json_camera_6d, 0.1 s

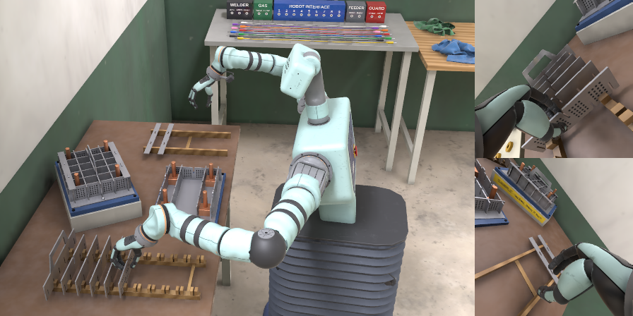R -133 -199 2116, 0 86 52, -98 11 -18, 31, tips 13 17 104, 18 61 105, 3 61 105. L -298 289 1531, -9 85 52, 100 9 3, 14, tips 13 -26 104, 17 -53 105, 3 -53 105. Base. Camera 1105, 0 -85 -52
{"right": {"position": [-0.133, -0.199, 2.116], "rotation": [0.209, 0.507, -0.836, -0.978, 0.106, -0.180], "gripper": 0.031, "thumb": [0.013, 0.017, 0.104], "index": [0.018, 0.061, 0.105], "middle": [0.003, 0.061, 0.105]}, "left": {"position": [-0.298, 0.289, 1.531], "rotation": [0.023, -0.525, 0.851, 0.996, 0.088, 0.027], "gripper": 0.014, "thumb": [0.013, -0.026, 0.104], "index": [0.017, -0.053, 0.105], "middle": [0.003, -0.053, 0.105]}, "base": [0.000, 0.000, 0.000]}

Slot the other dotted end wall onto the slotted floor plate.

{"right": {"position": [-0.133, -0.199, 2.117], "rotation": [0.209, 0.507, -0.836, -0.978, 0.106, -0.180], "gripper": 0.031, "thumb": [0.013, 0.017, 0.104], "index": [0.018, 0.061, 0.105], "middle": [0.003, 0.061, 0.105]}, "left": {"position": [-0.298, 0.290, 1.531], "rotation": [0.023, -0.525, 0.851, 0.996, 0.088, 0.028], "gripper": 0.013, "thumb": [0.013, -0.026, 0.104], "index": [0.017, -0.052, 0.105], "middle": [0.003, -0.052, 0.105]}, "base": [0.000, 0.000, 0.000]}
